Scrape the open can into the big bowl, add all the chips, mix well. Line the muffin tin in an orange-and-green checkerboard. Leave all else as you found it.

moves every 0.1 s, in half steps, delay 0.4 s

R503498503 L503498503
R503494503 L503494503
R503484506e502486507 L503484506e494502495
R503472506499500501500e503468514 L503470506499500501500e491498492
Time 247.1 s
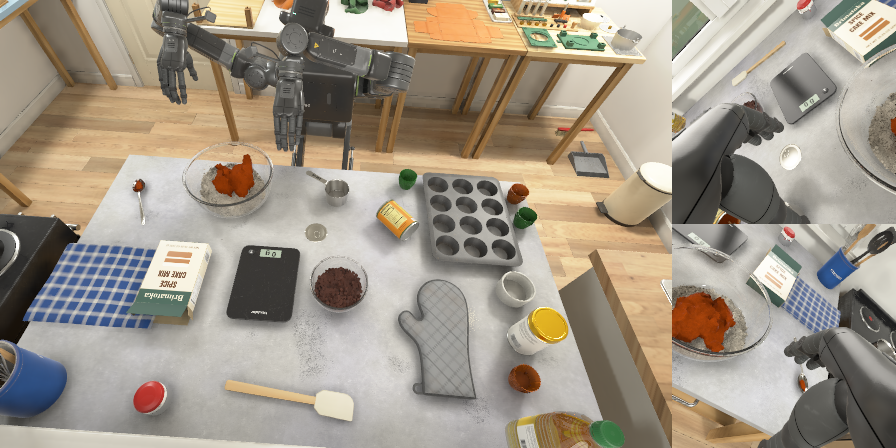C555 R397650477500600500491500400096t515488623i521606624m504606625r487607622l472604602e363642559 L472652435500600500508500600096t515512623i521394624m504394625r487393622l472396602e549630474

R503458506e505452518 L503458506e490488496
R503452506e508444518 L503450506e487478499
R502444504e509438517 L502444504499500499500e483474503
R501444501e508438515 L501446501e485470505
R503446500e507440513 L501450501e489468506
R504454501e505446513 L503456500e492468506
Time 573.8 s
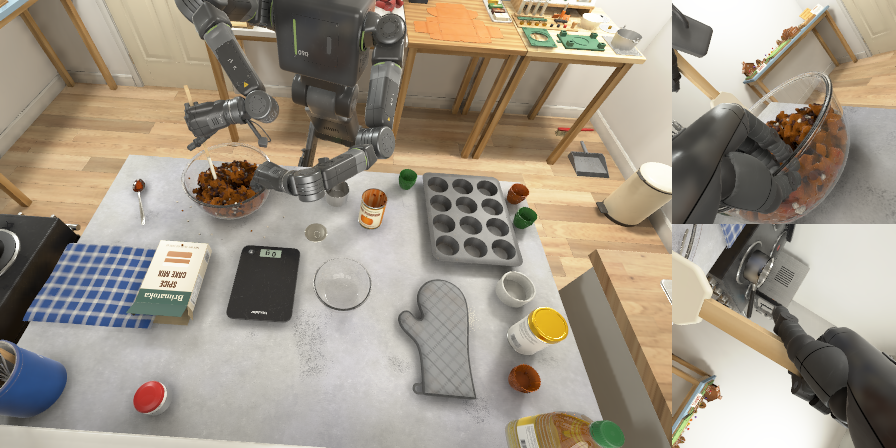C555 R408644436424522561439506421000t564597577i522543557m505544553r488542546l471540544e422591482 L457689419466591524574542448000t517460623i522446626m503450625r488453622l473448609e538671448

Lm501511494r501504498
hold
hold
Lt496466481m499513492r500503498
hold
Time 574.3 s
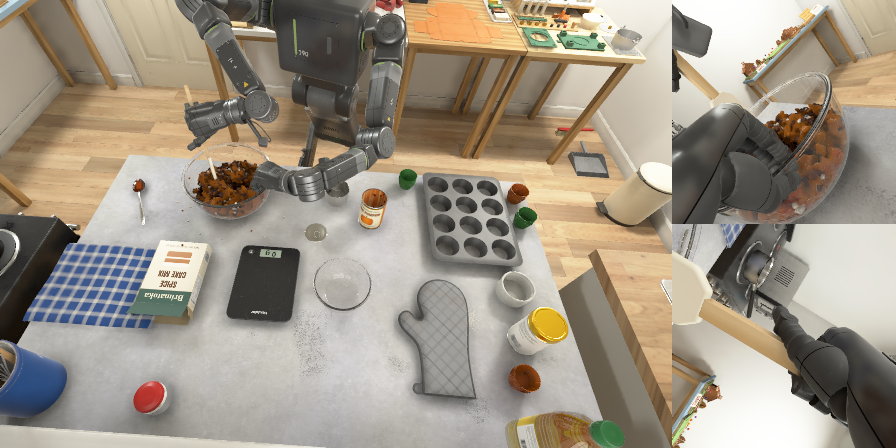C555 R408644436424522561439506421000t564597577i522543557m505544553r488542546l471540544e422591482 L457689419466591524574542447000t517460623i520446625m504450626r488453622l473448609e538671448

hold
hold
hold
Lr501504498
hold
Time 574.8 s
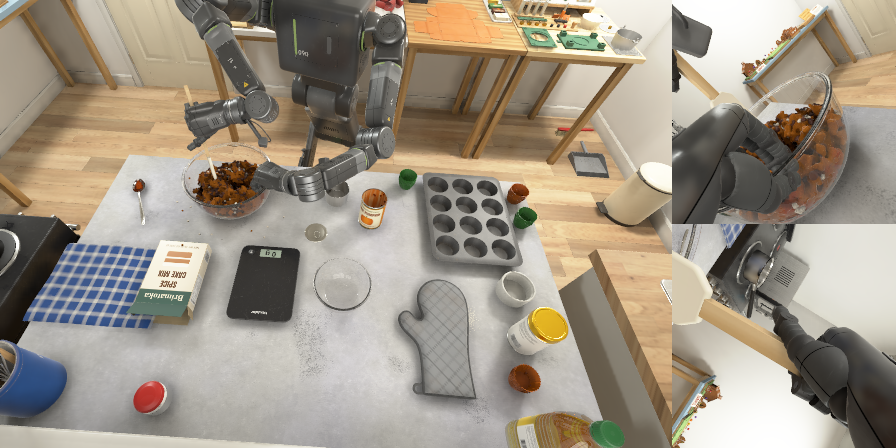C555 R408644436424522561439506421000t564597577i522543557m505544553r488542546l471540544e422591482 L457690419466591524574542447000t517460623i520446625m506450625r488453622l473448609e538671448

hold
hold
hold
hold
hold
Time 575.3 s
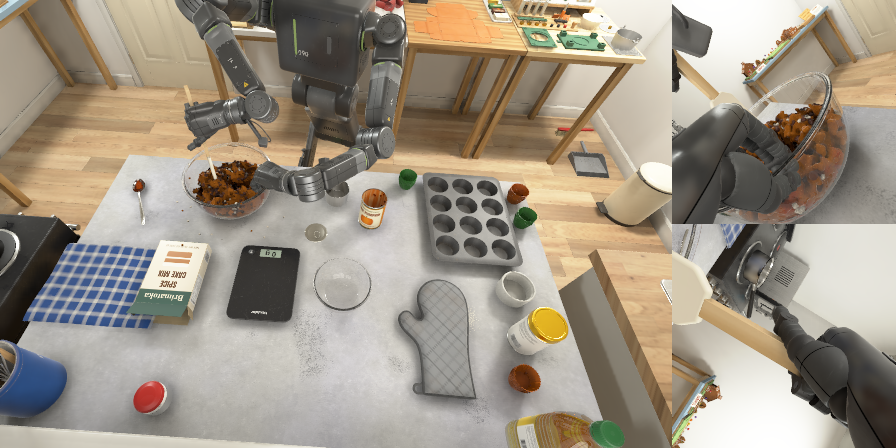C555 R408644436424522561439506421000t564597577i522543557m505544553r488542546l471540544e422591482 L457690419466591524574542447000t517460623i520446625m506450625r488453622l473448609e538671448

hold
hold
hold
hold
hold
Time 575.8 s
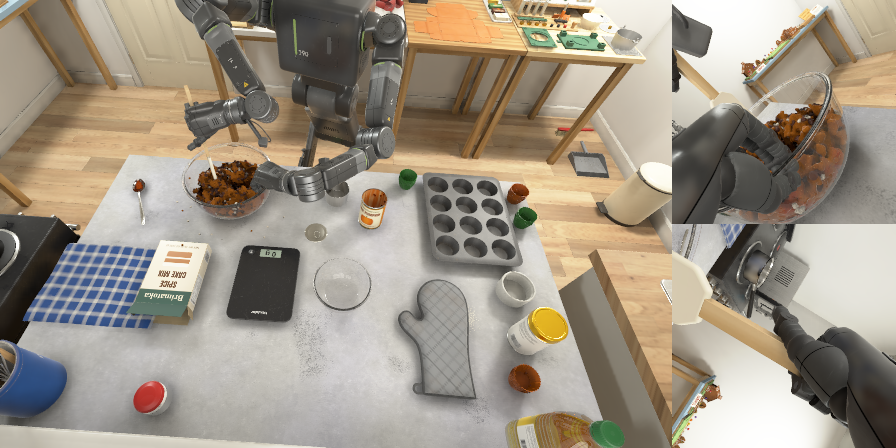C555 R408644436424522561439506421000t564597577i522543557m505544553r488542546l471540544e422591482 L457690419466591524574542447000t517460623i520446625m506450625r488453622l473448609e538671448

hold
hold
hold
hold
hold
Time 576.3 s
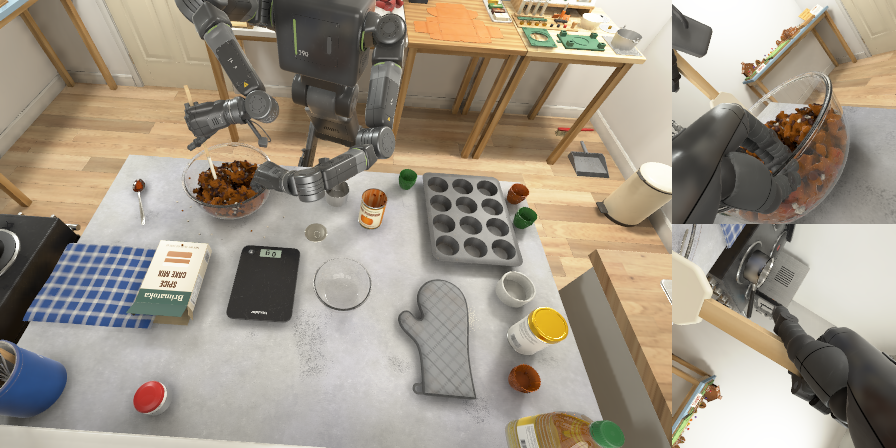C555 R408644436424522561439506421000t564597577i522543557m505544553r488542546l471540544e422591482 L457690419466591524574542447000t517460623i520446625m506450625r488453622l473448609e538671448

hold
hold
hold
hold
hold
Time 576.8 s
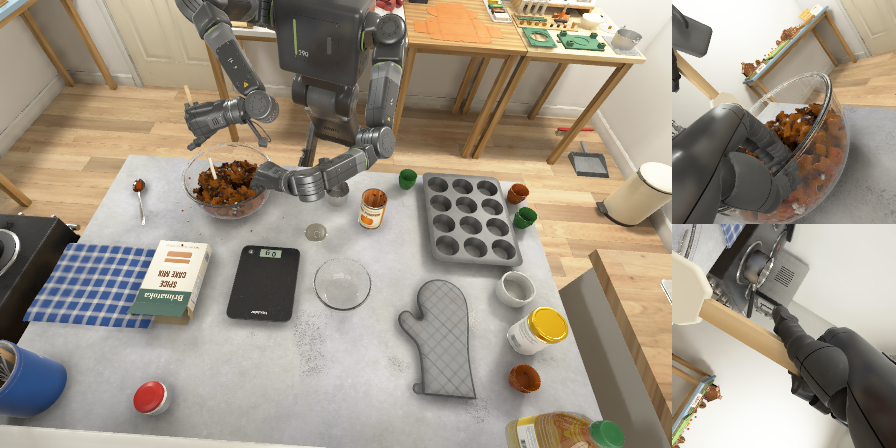C555 R408644436424522561439506421000t564597577i522543557m505544553r488542546l471540544e422591482 L457690419466591524574542447000t517460623i520446625m506450625r488453622l473448609e538671448

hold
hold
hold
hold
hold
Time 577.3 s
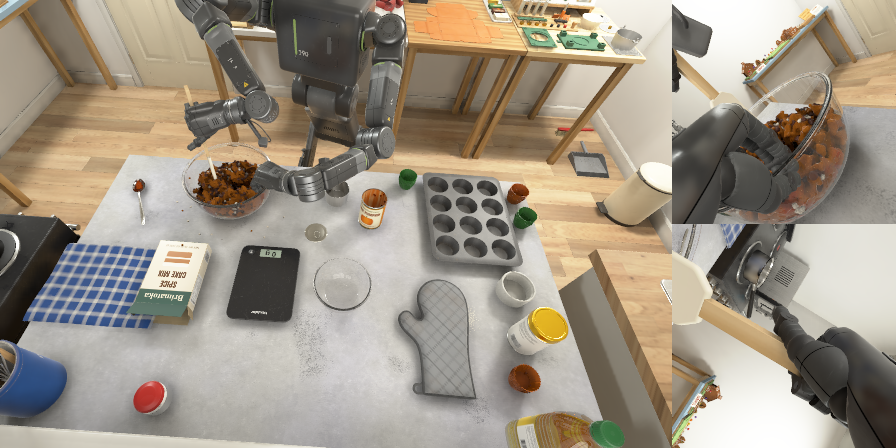C555 R408644436424522561439506421000t564597577i522543557m505544553r488542546l471540544e422591482 L457690419466591524574542447000t517460623i520446625m506450625r488453622l473448609e538671448

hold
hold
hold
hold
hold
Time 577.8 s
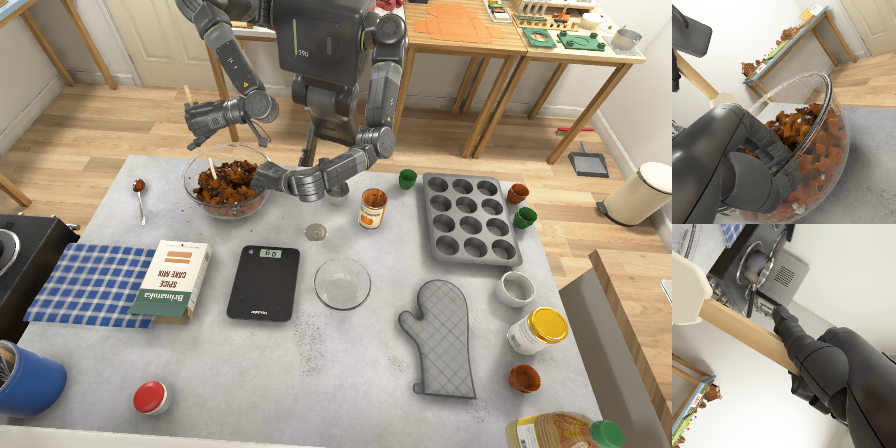C555 R408644436424522561439506421000t564597577i522543557m505544553r488542546l471540544e422591482 L457690419466591524574542447000t517460623i520446625m506450625r488453622l473448609e538671448

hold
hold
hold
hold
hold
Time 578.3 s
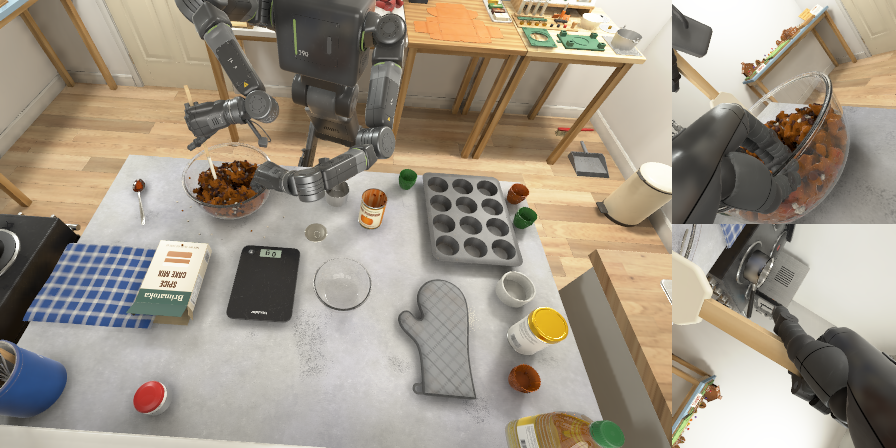C555 R408644436424522561439506421000t564597577i522543557m505544553r488542546l471540544e422591482 L457690419466591524574542447000t517460623i520446625m506450625r488453622l473448609e538671448

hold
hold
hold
Lt495466481
hold
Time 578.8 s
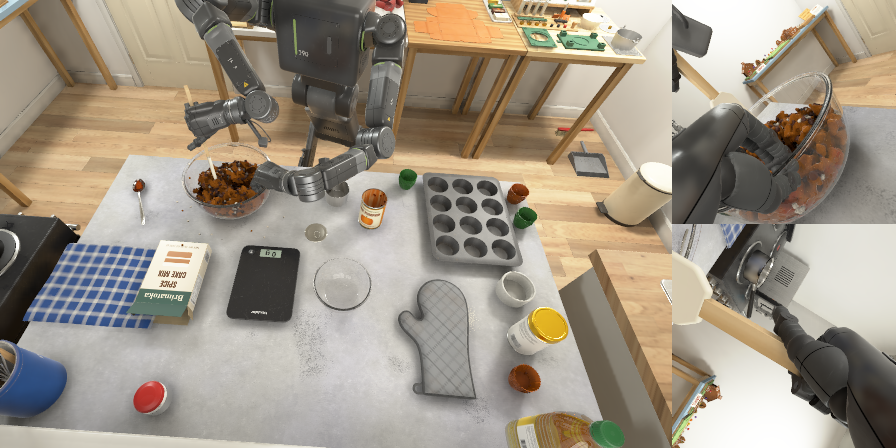C555 R408644436424522561439506421000t564597577i522543557m505544553r488542546l471540544e422591482 L457690419466591524574542447000t517460623i520446625m506450625r488453622l473448609e538671448

hold
hold
hold
hold
R451476511501500496500
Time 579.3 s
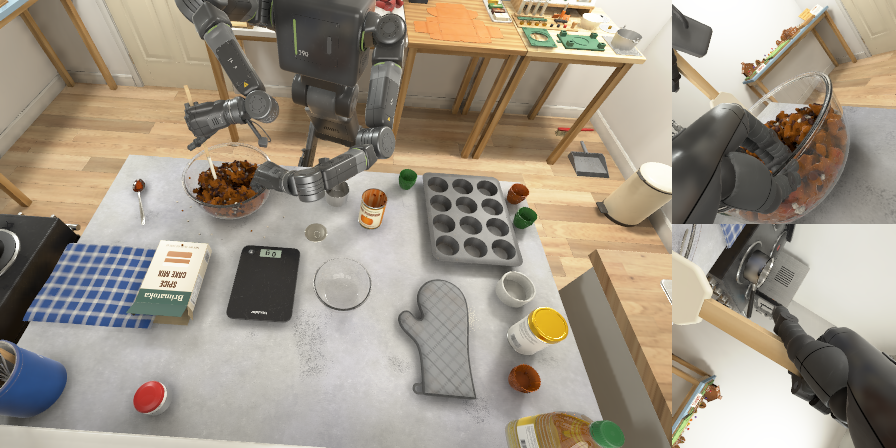C555 R408644436424522561439506421000t564597577i522543557m505544553r488542546l471540544e422591482 L457690419466591524574542447000t517460623i520446625m506450625r488453622l473448609e538671448

R410462520503502494500
R410494520501502501500
R454550511502500510500e487528490 Lt494469484i499520491m499512493r501503499
R493590502502498513500e515556467 Lt495466481i499521489m500513492
R516598498e522568463
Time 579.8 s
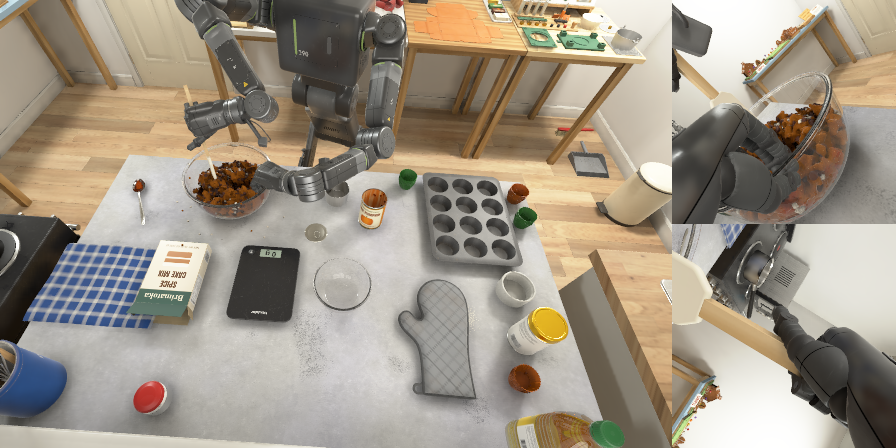C555 R403641436424522561439507421000t564597577i522543557m505544553r488542546l471540544e416588486 L457690419466591525574542447000t517460623i520446625m506450626r488453622l473448609e538671448

R520590502499500499500e513562471 Li497521489
R516576504498500490500 Lm502508496
R516552504500500483500 Lm503506497
R519542504501500479500
R520532505501500473500 Lm501510494
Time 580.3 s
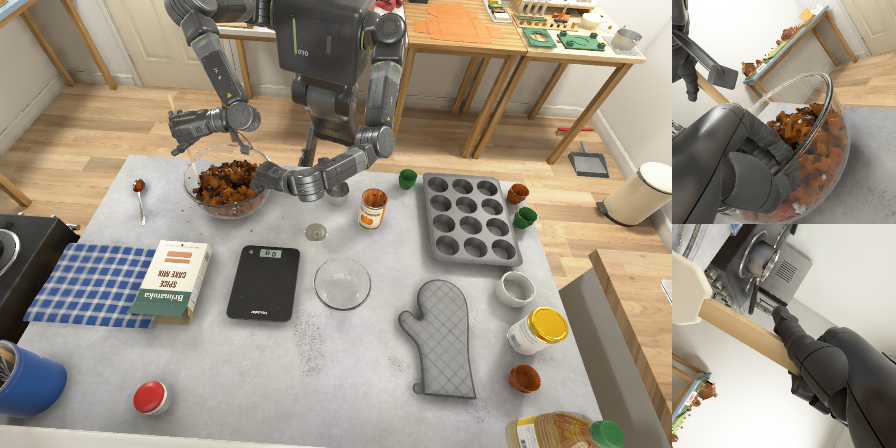C555 R396656438423517561438505421000t564597577i522543557m505544553r488542546l471540544e416599481 L457689419466591524574542448000t517461624i522446625m502451625r488453622l473448609e538671448

R520526502501498470500 Lm500511493
R540516502501498473500
R562512501502498477500 Lm501509495
R579500501e538500486
R581484499
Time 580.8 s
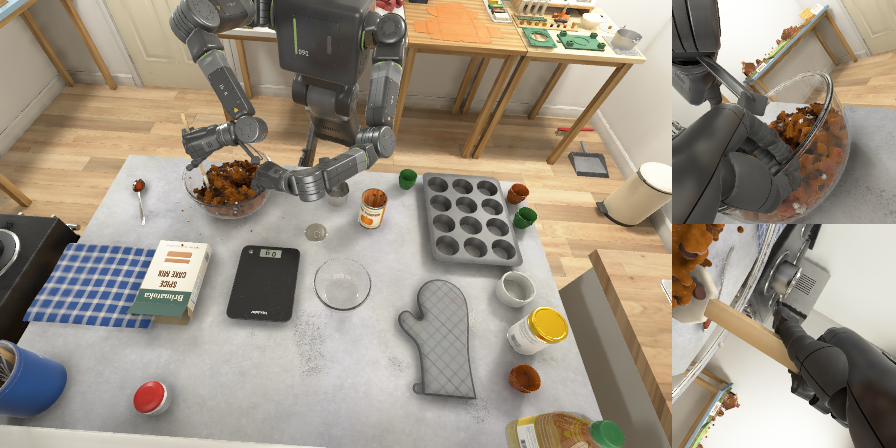C555 R400667438427530561439512422000t563598577i522544558m505545553r488542546l471540544e413603480 L457689419466591524574542448000t517461624i522446625m504451625r488453622l473448609e538671448

R571440498501498499500
R558400500501498501500
R548372501500498506500e543426516
R538374503502498504500e549418521
R527410503500500500500e536440520
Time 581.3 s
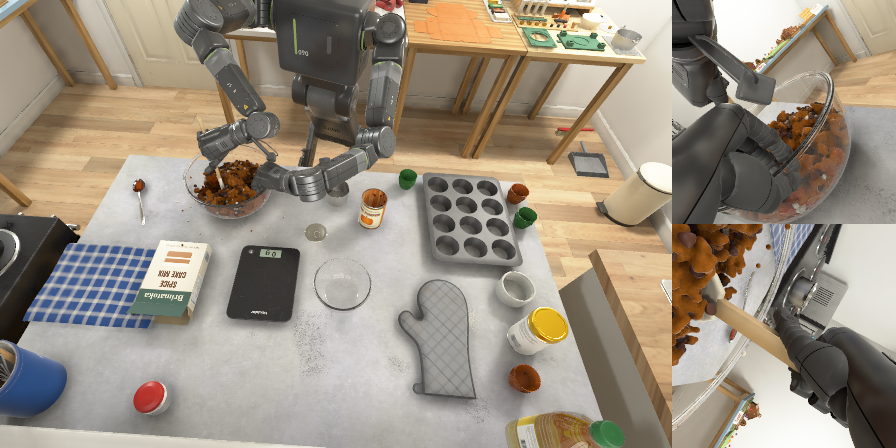C555 R414667437430536562440518422000t563598577i523545560m506545554r488542547l471539544e421602478 L458689419466591524574542448000t517461624i522447625m503451625r488453622l473448609e538671448

R513464504500500489500e503480508
R493540504499500472500e453528497
R480596503500500456500
R494618503499500455500
R523604502499500466500
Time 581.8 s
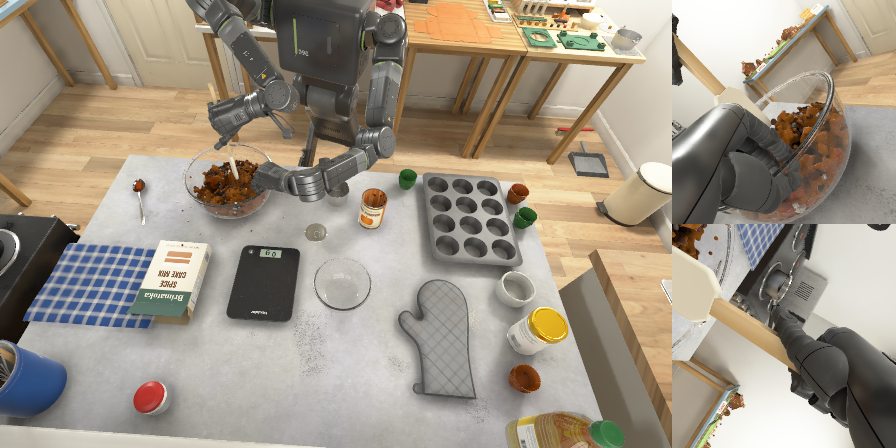C555 R425642437428533561440516421000t565597577i523544559m506545553r488542547l471539544e428588482 L457689419466591524574542448000t517461624i522446625m503451625r488453622l473448609e538671448

R537576502498500493500
R534550502499500518500e540558472
R527524501500500535500e556552473
R521514504501500542500e574534477
R504502504503498547500e586508482
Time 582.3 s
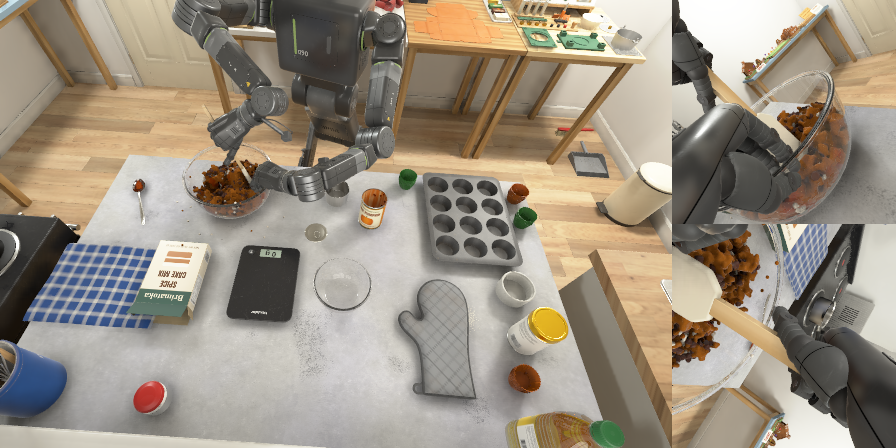C555 R426664437441552561447532421000t564597577i523544559m506545553r488542546l471539544e419601479 L457689419466591524574542448000t517461624i522447625m503451625r488453622l473448609e538671448

R487496505503498549500e585498489
R469496504504500548500e571504492
R453494506506502544500e548508496
R437486506504500531500e501504499 Lt494467481i498523488m502510494r500504498l502500500
R427474508e459492505
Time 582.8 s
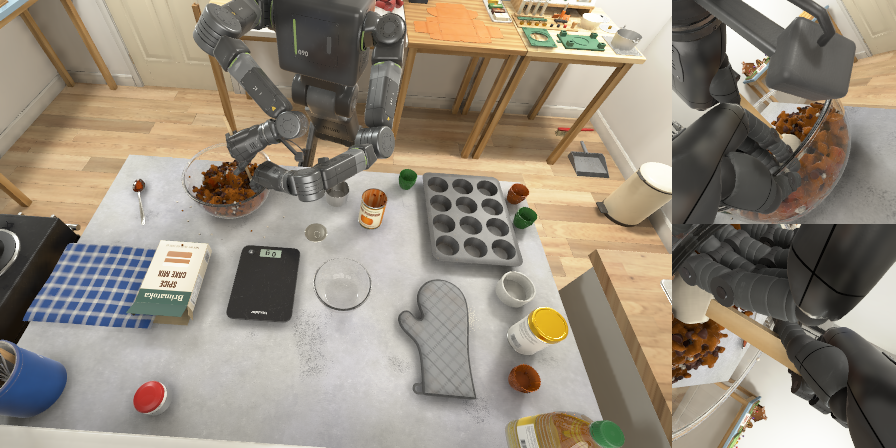C555 R431668436428534561441515421000t565597577i522544557m505544553r488542546l471540544e434606474 L457689419466591524574542448000t517460624i522446625m503451625r488453622l473448609e537671449

R425436506500498508500e435462516 Lt494467482l500501500
R435398505500498500500e436436527
R446376504500498497500e439424539 Lt494470484i500521490m503509495r501505497l500499500
R452376499498498496500 Lt494477489i500517492m503508496r501504498l501500500
R431406465497498494500 Ll499500500
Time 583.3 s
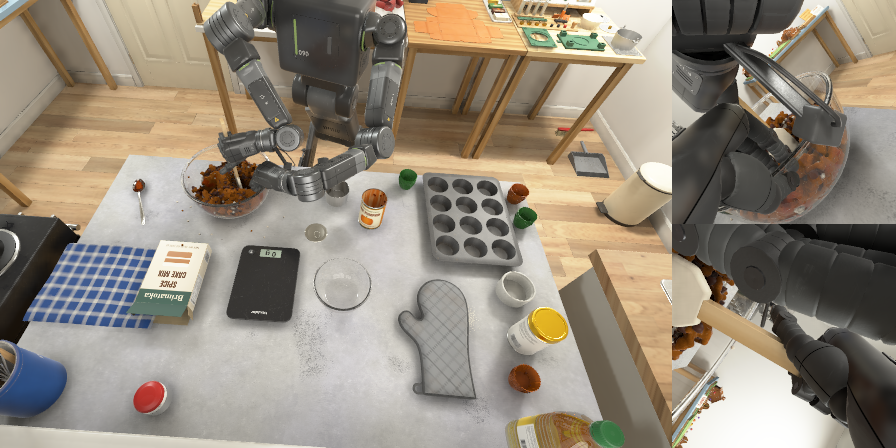C555 R419664437422518560440506420000t566596577i523543557m505544553r488542546l471540545e432602476 L456690419466591524574542447000t516460623i519446625m501450626r488452623l474447609e537671449

R410448432496498493500 Ll499500500
R415510433493498502500 Li503516493m502509495
R438558458490498510500e481568477 Lr501503498
R478594488493498513500 Lt497475488i503517493m501510494
R503602506 Lt497472486i503519491m501512493
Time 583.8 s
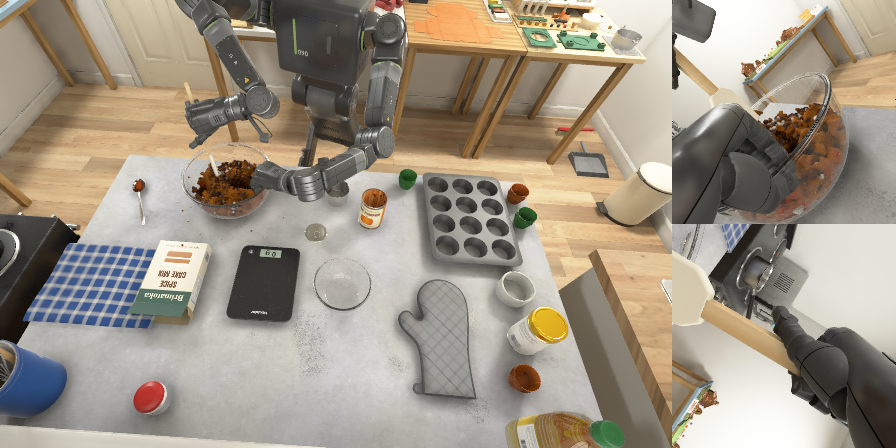C555 R404640433422523558442508419000t565597577i522543557m505544553r488542546l471540544e419589484 L457690419466591524574542447000t514460623i516446625m503449626r488452622l473447609e538671449

R519592512500498500500 Lt498469484i503520491l500501500
R517574514503498491500 Lt499467482i502522489
R517550514507498484500e484538496 Lt497470484i500520490m503510494
R519538515509500481500 Lt498467482i499522489
R523526519513500477500 Lm502511493l501501500
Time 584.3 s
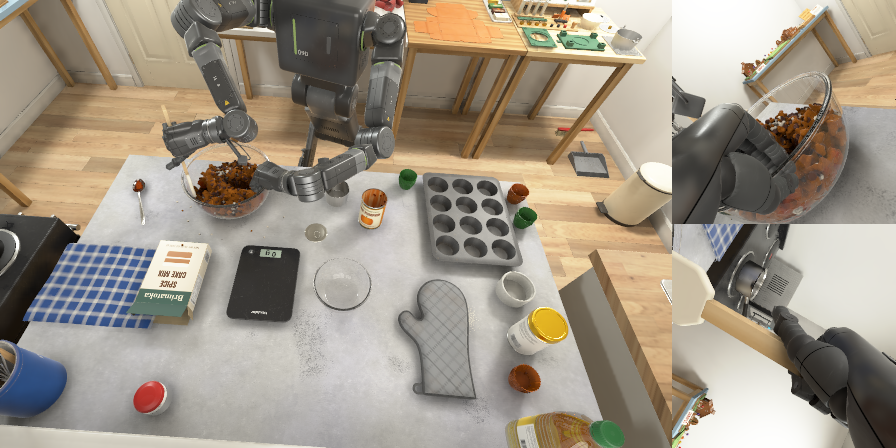C555 R395657425420521557442502418000t565597577i522543557m505544553r488542546l471540544e417605478 L457690419466591524574542448000t514460623i519446625m502450626r488452622l473447609e538671448

R530518523516500474500 Lm501512492l500501500
R545514531515498476500 Lm502512493l501501500
R559508536514498480500e508486500
R572498540e523478497
R575478537e525476496 Lm503510494
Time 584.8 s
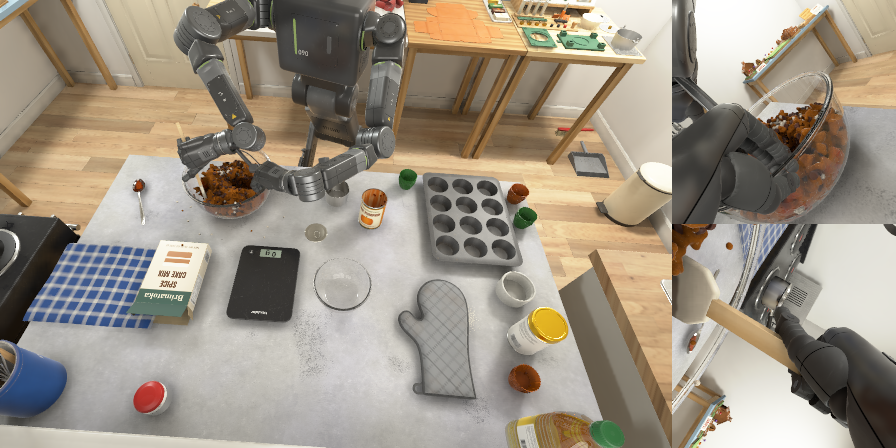C555 R400667428424529558443513419000t563598577i522544558m505545553r488542546l471540544e414610478 L457690419466591524574542448000t516461624i520446625m503450625r488452622l473448609e538671449

R567440533504498498500e526458502
R555402530500498503500e534424513
R542376526499498504500e543396524
R540376527499498504500e552392532
R566404541497500506500e574408529
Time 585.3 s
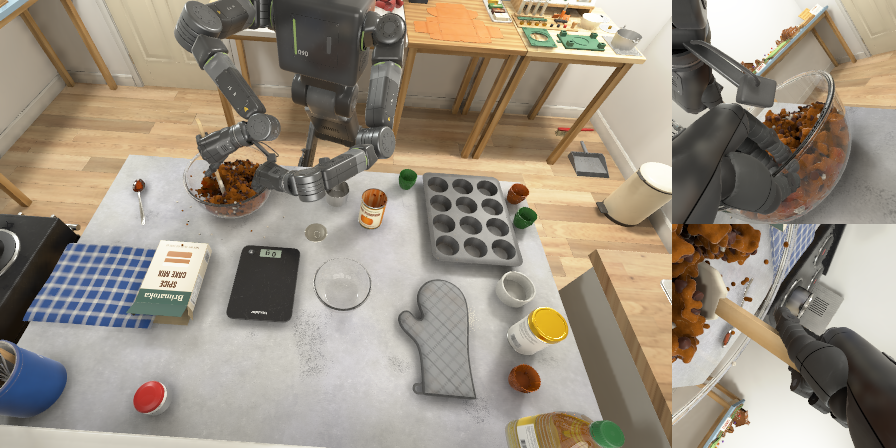C555 R414666436426532559445521419000t563598577i523545559m506545554r488542547l471539544e418605478 L457690419466591525574542447000t516461624i520447625m502451625r488452622l474448609e538671448

R592446554497500506500e594432523
R589510551501500499500e572482502
R558560535505502489500e528530479
R517594514507502487500e490566463 Lm503511493r500503499l499501500
R490602499e475580463
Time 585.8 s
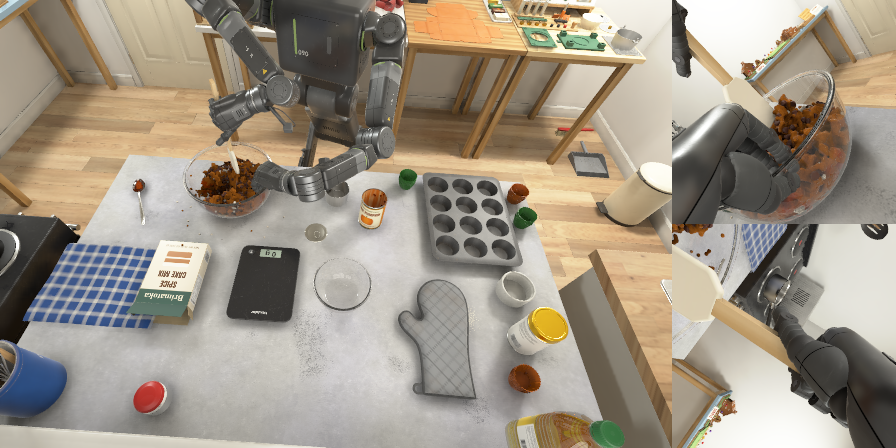C555 R428641443424529558444516418000t564597577i523545559m506545553r488542547l471539544e434581485 L457689419466591524574542447000t516461624i520447625m502451625r488452622l474448609e538671448

R479590494499500501500e484576468
R481572496495500509500 Lm498514492r501504498l500502499
R484548496492500514500
R481534493491500516500
R473520488488500522500e521522492
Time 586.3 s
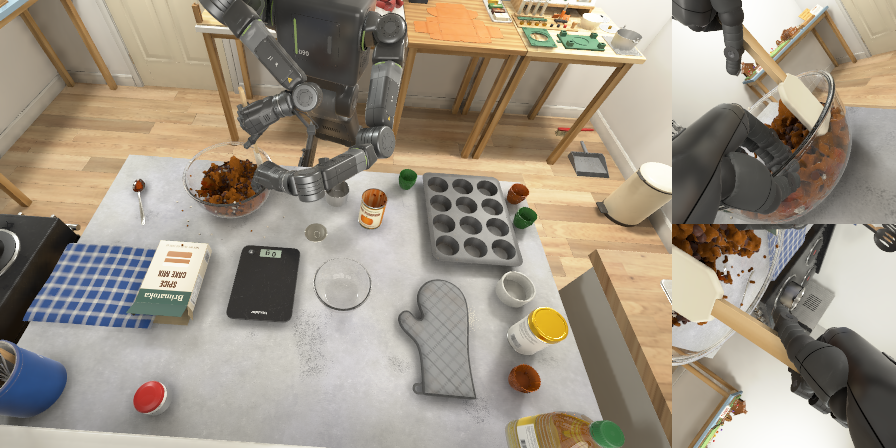C555 R437658447425531559445521419000t565597577i523545559m506545553r488542546l471539544e435594478 L457689419466591524574542447000t516461624i521447625m508450625r488452622l473448609e538671448

R461512483487500526500e525518494 Lm501512492l502501500
R448506476488500524500e510522493
R433500469491498521500e483522495
R423490463495488517500e459512500 Lm500514492r500503499
R420474460498474514500e441498507
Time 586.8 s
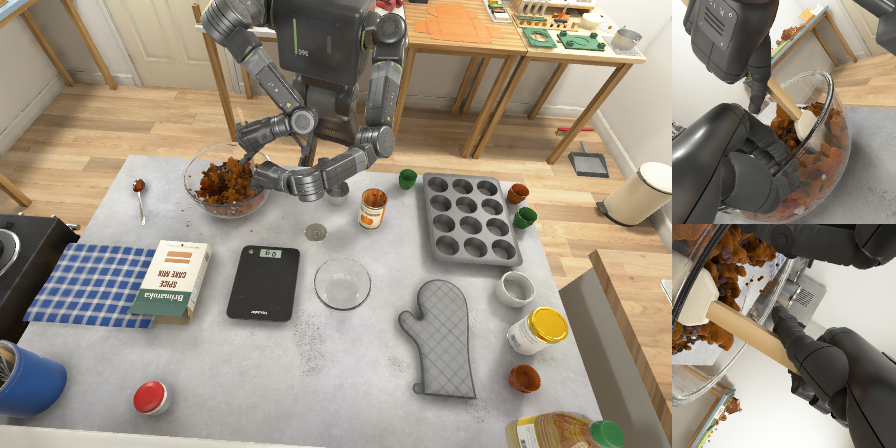C555 R432667445422526557443509418000t566596577i522543557m505544553r488542546l471540544e438601476 L457689419466591524574542447000t516461624i520447625m504450625r488452622l472449609e537671448

R428438462502466507500e412474524
R438398466504464501500e409442541 Lm502512493r501504498
R448372470504462498500e424414557
R460374476504464498500e444410562
R477418487501476499500e467444543
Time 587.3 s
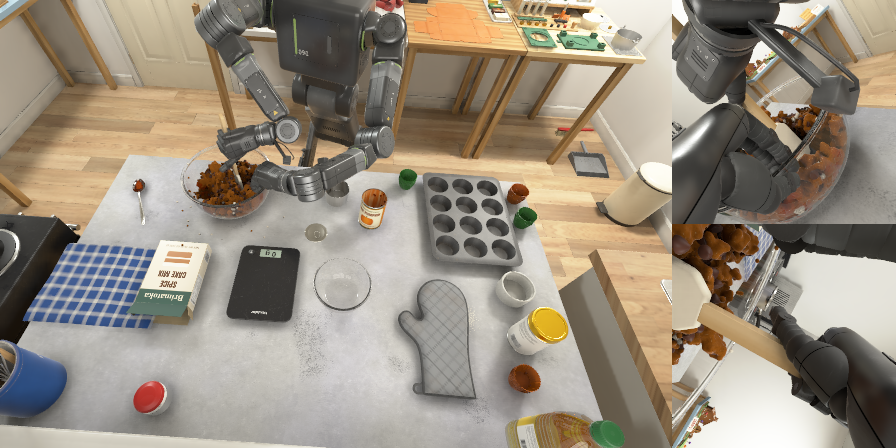C555 R417665436414521546454502411000t566596577i522542557m505544552r488542546l471540545e425600478 L456689419466591524574542448000t516461624i520446625m503451625r487453622l474449609e537671448

R490462496499490501500
hold
Lm501513492r501503499l499501500
hold
hold
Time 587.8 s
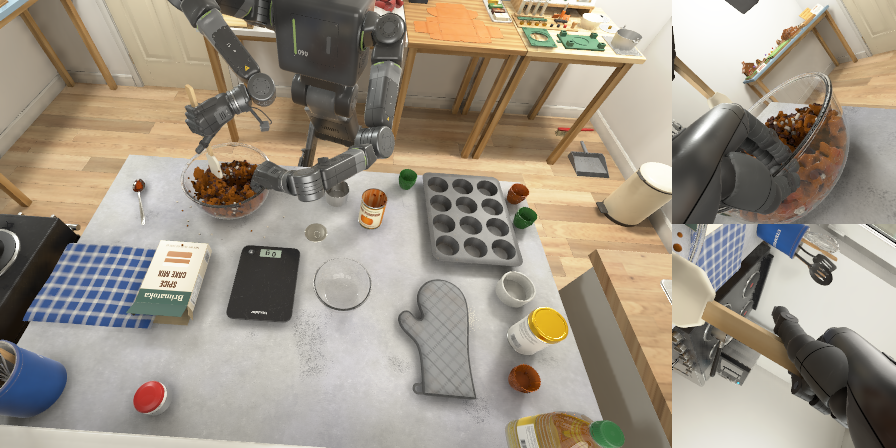C555 R407641429405522523479507403000t564597577i522543557m505544553r488542546l471540544e412584489 L457689419466591524574542448000t516461624i520446625m504450625r487453622l474449609e538671448

hold
hold
hold
hold
Lt498466482l501502499
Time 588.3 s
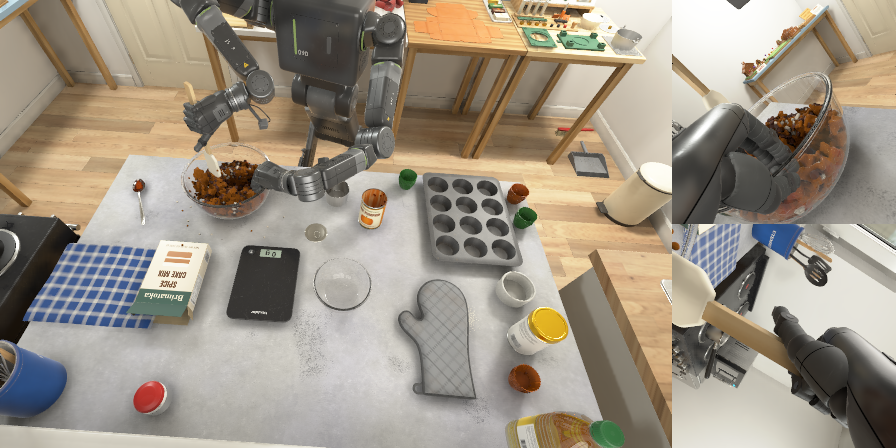C555 R407641429405521522479507403000t564597577i522543557m505544553r488542546l471540544e413584489 L457689419466591524574542448000t516461624i520446625m504450625r488453622l473449609e538671448

hold
hold
hold
R491494472500494497500e481520496
R480490443501486496500e466536495
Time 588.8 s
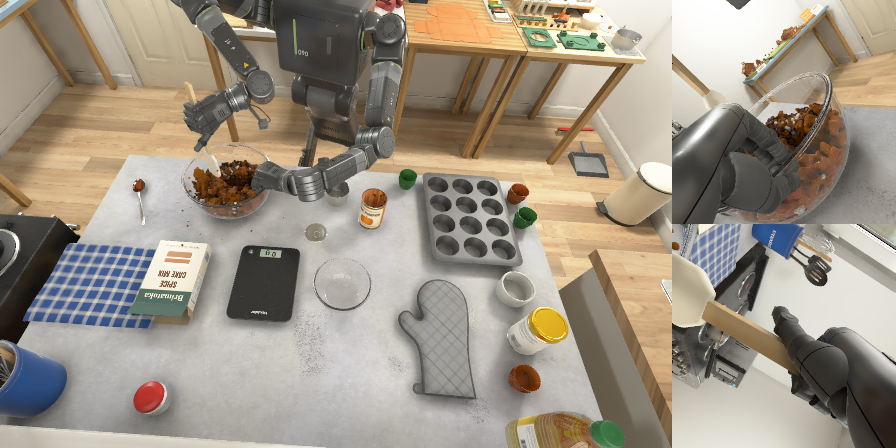C555 R407641429405521522479507403000t564597577i522543557m505544553r488542546l471540544e413584489 L457689419466591524574542448000t516461624i520446625m504450625r488453622l473450609e538671448

R471488423503482494500e456550494
R471494426501482496500e463552493
R471526437494488500500e473572482
R475564454487494505500e485584475
R488594483487498507500e498584473
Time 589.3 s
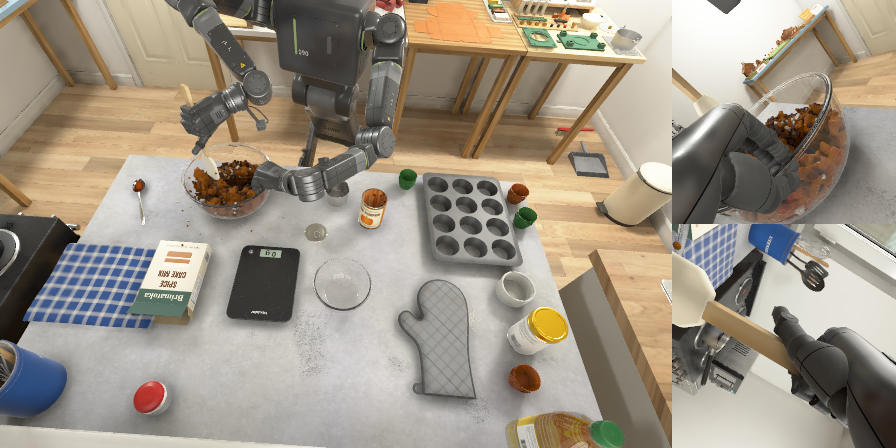C555 R405640421404523517484508402000t564597577i522543557m505544553r488542546l471540544e408590488 L457689419466591524574542447000t516461624i520446625m504451625r488453622l473450609e538671448

R502600507e494586480
R510590518501498499500
R509572520508498494500
R509552520514498491500 Lt497469484i499519490m501512493l500501500
R511542524518500490500 Lt498466482i499521489m501513492
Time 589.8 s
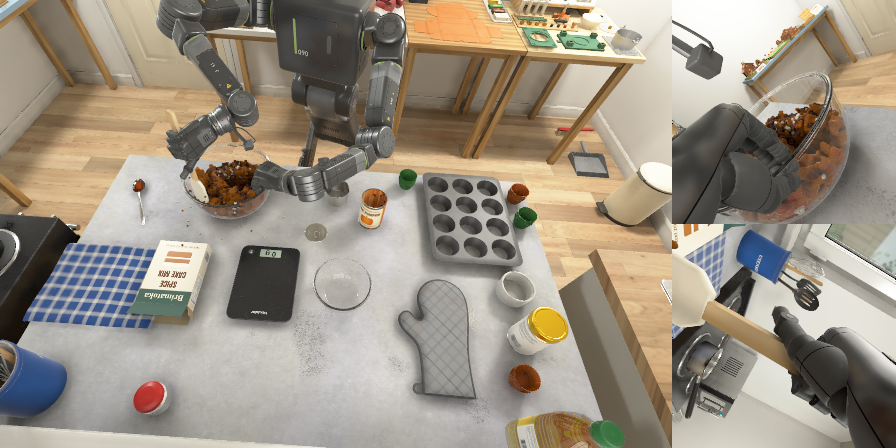C555 R399653409403522510490502401000t564597577i522543557m505544553r488542546l471540544e404608483 L457689419466591524574542447000t516461624i520446625m504450625r488453622l473450609e538671448

R515532531522500488500 Lm501512493
R522524538526498486500 Lm502510493
R530520550526498486500e495484506 Lm501512493l501502499
R537516563524498489500e499478504 Lm499515491
R542502570
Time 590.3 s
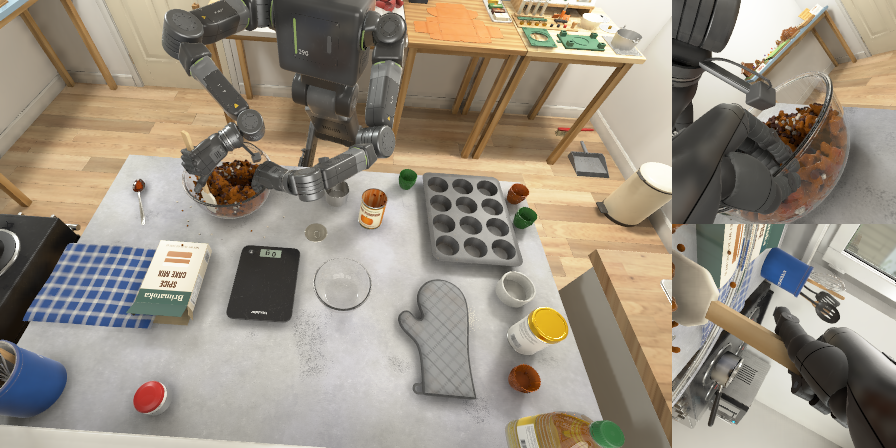C555 R402666414404527512491509401000t562598577i522544558m505544553r488542546l471540544e402615483 L457689419466591524574542447000t516461624i521446625m503451625r488453622l473450609e538671449

R543482571 Lm500513492r501503498
R537442563506498500500e502452510 Lm502511493l501502499
R531402554500498503500e516402518
R524378545497498506500e523380528
R524378545496500504500e516398532 Li499520490m503510494
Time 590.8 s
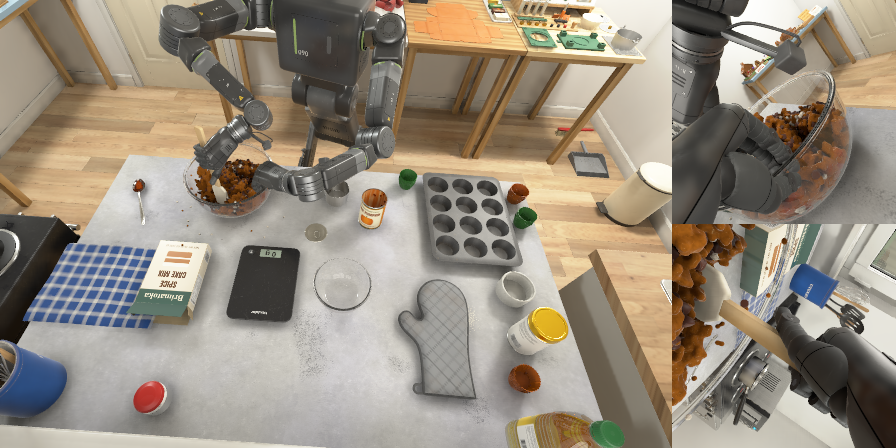C555 R410668426406532515492521403000t563598577i523545560m506545554r488542547l471538544e401611485 L457689419466591525574542447000t517461624i521447625m503451625r488453623l473449609e538671448

R540406568494502503500e509442522
R555446593496502502500e524454512
R551510586504500498500e532478495
R536558561511500494500e529506481
R511596524513502493500
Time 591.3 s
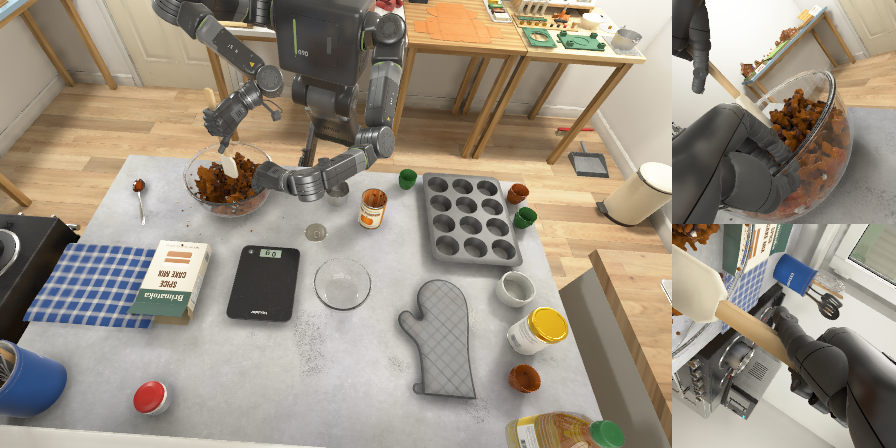C555 R417644437405529513492517402000t565597577i523545559m506545553r488542547l471539544e404589490 L457689419466591525574542447000t516461624i520447625m502451625r488452622l473448610e537671448

R496606499
R488592486499502501500
R490572488492500506500
R490550488486500509500
R487534485483498509500
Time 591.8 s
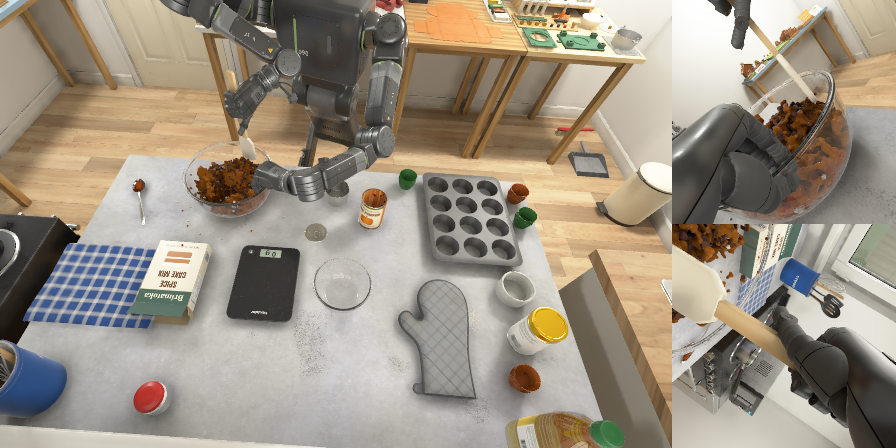C555 R426653451406531514492521403000t565597577i523545559m506545553r488542547l471539544e409593486 L457689419466591525574542447000t516461624i519447625m502450625r488452622l473448610e537671448

R481520477478500512500
R476510467475500515500
R467504453476500516500e521510489
R459502442481498515500
R454490432488486513500 Lt498467482m503512493r500503499l501502499
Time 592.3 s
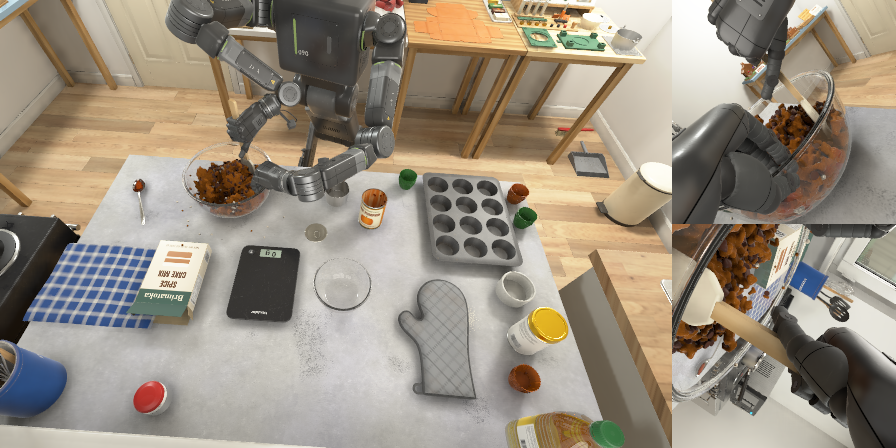C555 R424667447405527512492513401000t565597577i522544557m505545553r488542546l471540544e412602481 L457689419466591524574542447000t515461624i519447625m502450625r488452622l473448609e537671448

R454472429493474510500e461494518
R457434432499466507500e429480540
R462400442502464504500e425450559 Lm499514491
R470374450503462503500e437422573 Lt497469484i500519491
R480372454503462500500e451420575 Lt497468483
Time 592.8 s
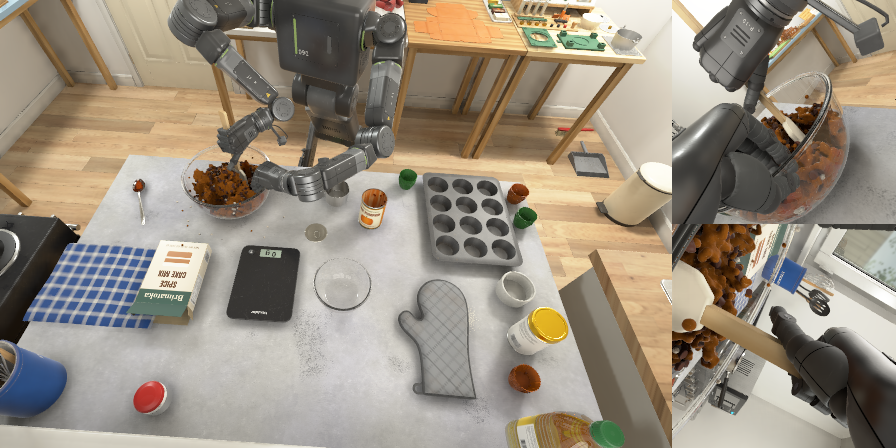C555 R416668434402521503498502400000t566596578i522542556m505544552r488542546l471540545e410602482 L457689419466591524574542447000t515461624i519446625m505450625r488453622l473449609e537671448

R497410445503470497500 Lt498466482i500521490m501513492
R509450432503476497500
R518478423503480497500 Lm502512493
R518490423500480497500
R511524433494486497500
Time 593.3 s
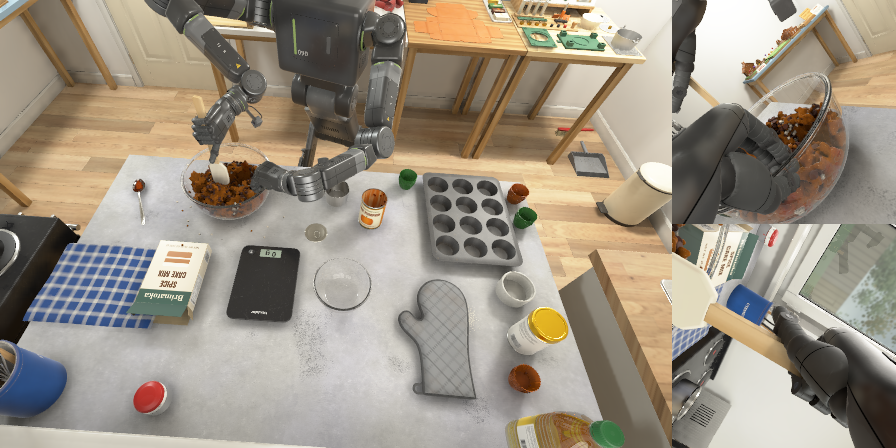C555 R409644419406522474528507404000t564597577i523543557m505544553r488542546l471540544e396587497 L457689419466591524574542448000t516461624i521446625m504451625r488453622l473450609e538671448

R503562450487494499500e502574460
R499594480486498500500 Ll500501500
R499600507
R499592521500500500500
R499572524508500500500e487558493
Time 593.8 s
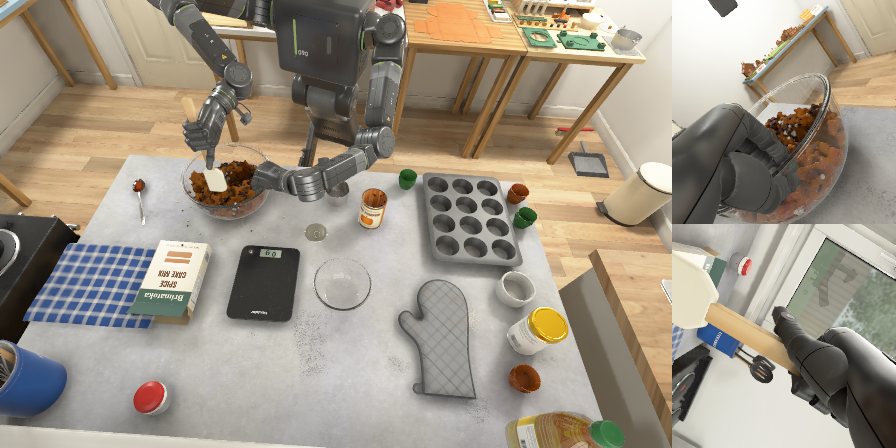C555 R412643400411524461542506409000t564597577i523543557m505544553r488542546l471540544e398595492 L457689419466591524574542447000t515461624i519446625m502451625r488453622l473450609e538671448

R501554525516500498500e486538500
R499540527521500498500e487518505
R501528534525500499500
R501524545530498501500
R502518562530498501500
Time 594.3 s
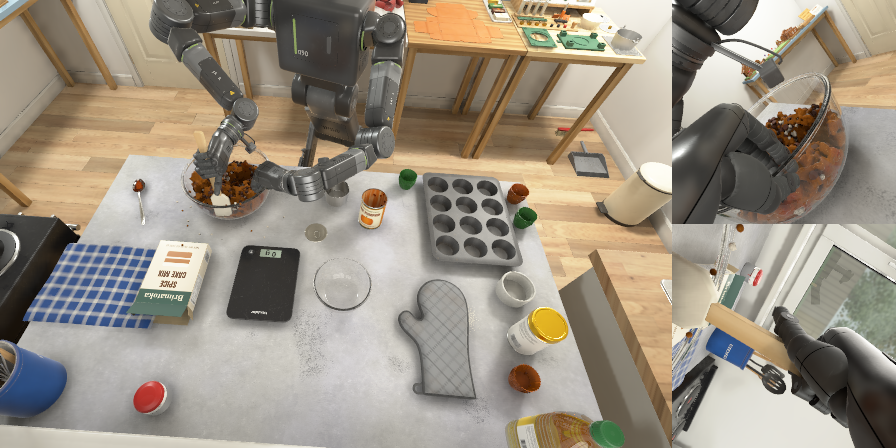C555 R412664401411523460542504409000t563598577i522543557m505544553r488542546l471540544e395610489 L457689419466591524574542447000t515461624i519446625m502451625r488453622l472450609e538671448

R502514576526498502500
R501502583520500502500e479474525
R501484583514498502500e477466530
R501444572506498503500e478450537
R500406564499498501500e477438547
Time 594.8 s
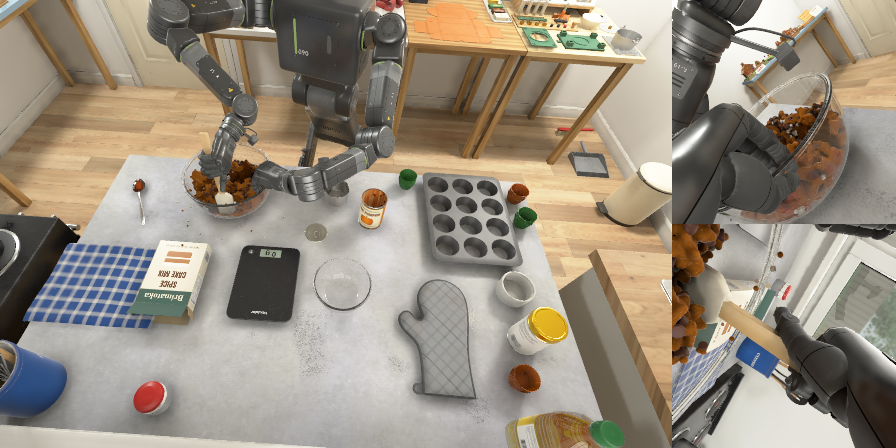C555 R413668410412531465542518411000t563598577i523545560m505545554r488542547l471538544e391607492 L457689419466591525574542447000t515461624i519446625m502451625r488453623l472449609e538671449

R500380550496500502500e480430553
R501376551494500503500e482432557
R504406578493500502500e476448560
R505446609494500500500e473468557
R503510602503500500500e480496530
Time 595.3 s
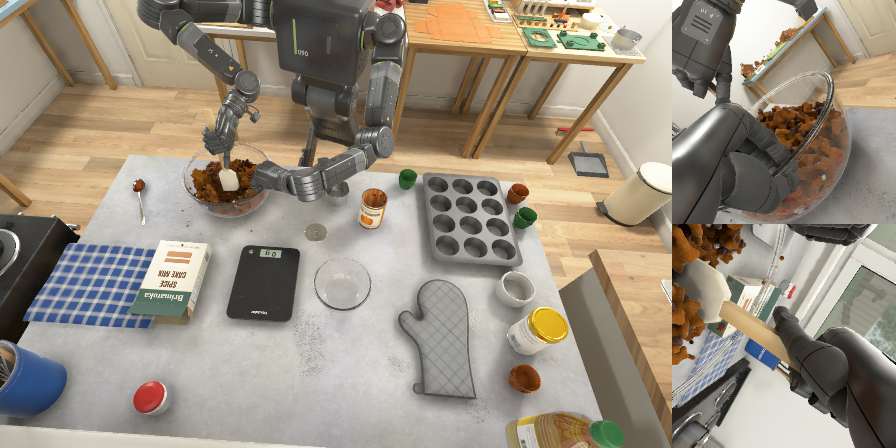C555 R413656427412531465542519411000t564597577i523545559m506545553r488542547l471539544e386596502 L457689419466591525574542447000t515461624i519447625m502450625r488452623l472449610e537671448

R502560571513502501500
R501596525514502500500
R501602496508502500500
R500590483500502500500e516556451
R501570484492500500500
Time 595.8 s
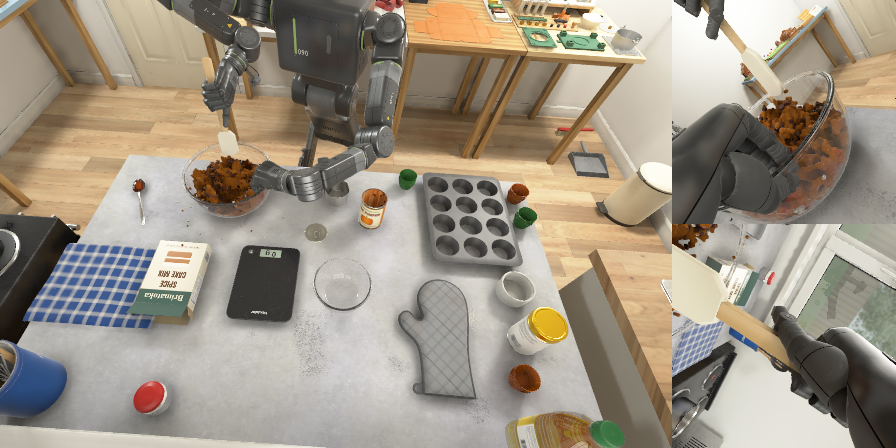C555 R414644447412529463543517411000t565597577i523545559m506545553r488542547l471539544e381591511 L457689419466591524574542447000t515461624i519447625m502451625r488452623l472449610e537671448

R502548483483500500500
R501536482480500501500
R499520472475500501500
R499510460470498502500e502544483
R496506444472500504500e507552481
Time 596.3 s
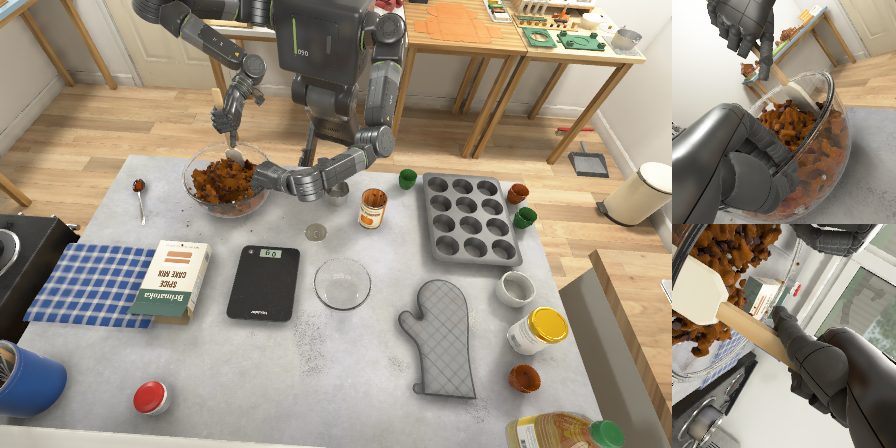C555 R414665445411530465542518411000t565597577i523544558m506545553r488542546l471539544e383603501 L457689419466591524574542447000t515461624i519447625m502450625r488452623l472449610e537671448

R495502429476498502500e507542484
R496488419483488503500e496528499
R499476419486476506500e486512512
R497476445489480506500
R498486473
